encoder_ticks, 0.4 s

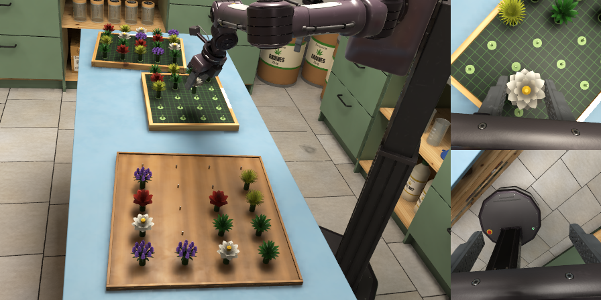R joints 148 26 -146 143 -39 16 -172, 308 -155 204, 0 0 -100, 0 -100 0, 110. L joints 88 56 -105 109 -53 -20 121, 530 209 119, 40 -11 -91, -27 -96 0, 45. Torso joints 851. Base. Camera -7 1368 780, 27 -77 -57, -90 -42 14
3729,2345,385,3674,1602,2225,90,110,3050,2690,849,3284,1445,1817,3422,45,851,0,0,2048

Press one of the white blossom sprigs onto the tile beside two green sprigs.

3734,2348,387,3676,1601,2229,91,110,3042,2471,876,3147,1400,1810,3531,32,849,0,0,2048
